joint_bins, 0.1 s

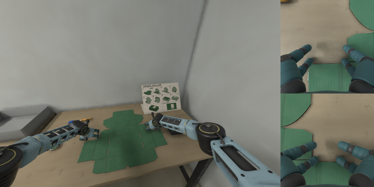R joints 75 25 -105 51 -110 38 -49, 695 -232 8, 53 0 -85, 0 -100 0, 40, tips 19 -28 113, 19 28 112, -19 27 111, -19 -27 111. L joints 83 24 -120 50 -89 38 -57, 687 249 21, 45 0 -89, 0 -100 0, 70, tips 19 43 129, 19 -43 129, -19 -43 129, -19 44 129. Torso joints 711. Base. Head -11 28. Camera 141 -18 640, 87 -18 -46, -20 -98 0

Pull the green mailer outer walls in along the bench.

129 133 128 137 134 139 128 91 128 128 128 128 128 128 128 128 128 128 128 128 133 136 124 146 124 131 138 160 128 128 128 128 128 128 128 128 128 128 128 128 128 128 128 128 128 128
